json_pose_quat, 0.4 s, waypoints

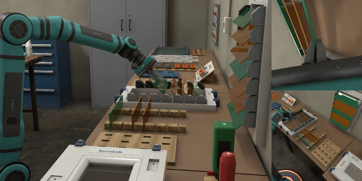R 747 238 100, 67 -24 -71, -68 21 -71, 4. Base. Camera 393 -1343 483, 14 96 -26, 99 -15 -1
{"arm": {"position": [0.747, 0.238, 0.100], "rotation": [0.214, -0.543, 0.747, -0.319], "gripper": 0.004}, "base": [0.000, 0.000, 0.000]}

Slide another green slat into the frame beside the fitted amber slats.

{"arm": {"position": [0.753, 0.234, 0.093], "rotation": [0.228, -0.545, 0.744, -0.313], "gripper": 0.000}}
